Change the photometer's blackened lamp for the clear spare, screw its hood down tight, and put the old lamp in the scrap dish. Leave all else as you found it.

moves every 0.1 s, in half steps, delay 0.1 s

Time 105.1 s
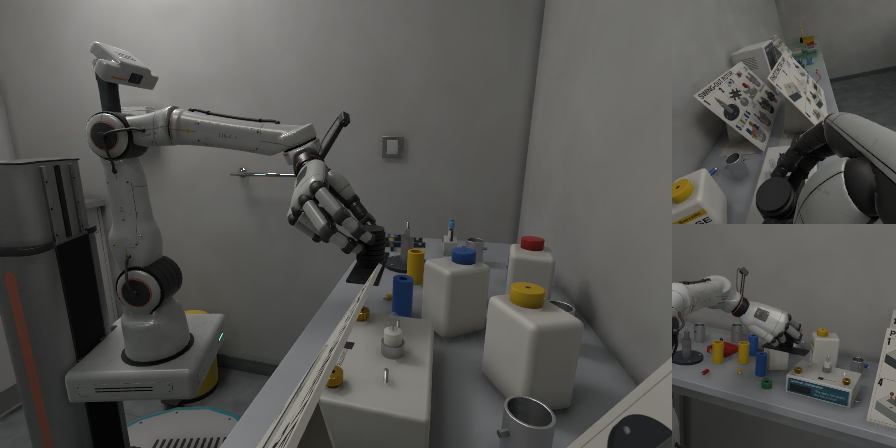C513 R510541391569565468457501410042t520533677i534597678m508596677r485561579l469559572e374499454

R510500409
R512500408
R510500411
R511500417
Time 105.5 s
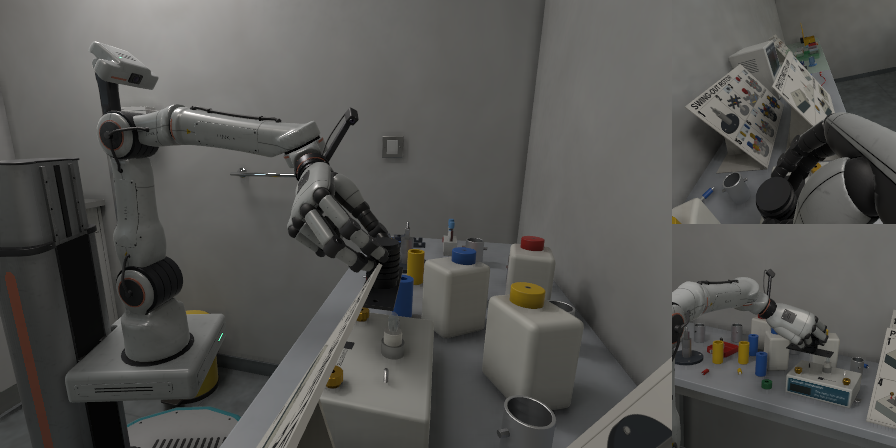C513 R513541373569565468457501410042t520533677i534597678m508596677r485561579l469559572e379499453

R508498430
R506498454
R502498475
hold
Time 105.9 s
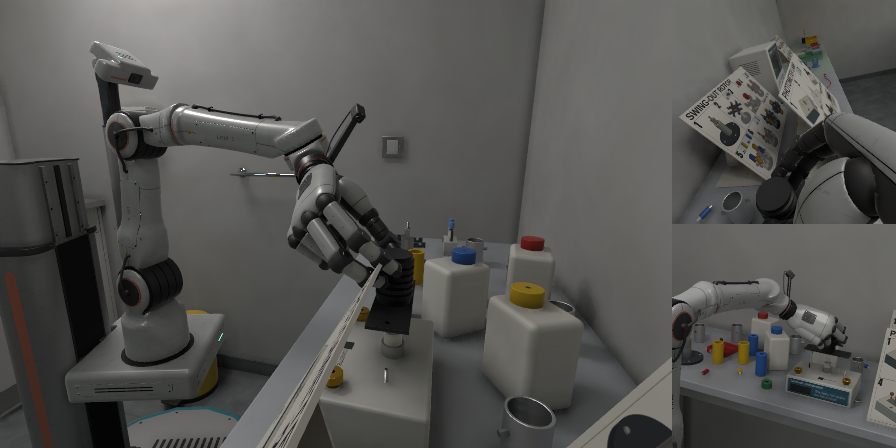C513 R514541360569565468457501410042t520533677i534597678m508596677r485561579l469559572e386499451

hold
hold
R500498500500502500500
R500500500
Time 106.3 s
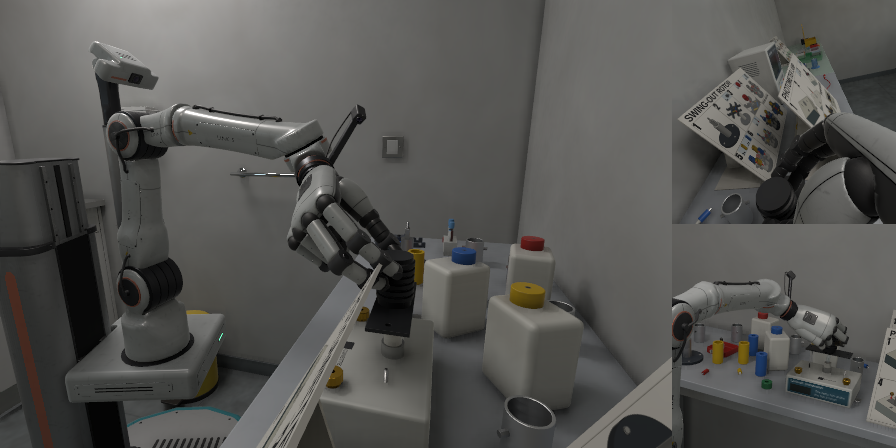C513 R514541359569564467456501410042t520533677i534597678m508596677r485561579l469559572e386499451

R498508502498502500500t504526494i498485496
R497516505498504498500
R497526505
R497532505500502500500
